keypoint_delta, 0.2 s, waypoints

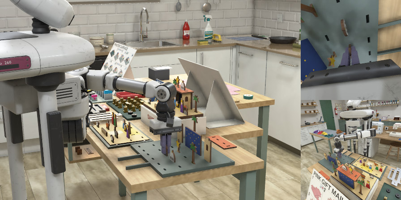R 50 600 1583, 0 100 -1, -93 0 -37, 5. Base. Camera 1483, 0 25 97, 100 1 0

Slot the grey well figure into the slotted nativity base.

R500498500495500498505500502 B500500500
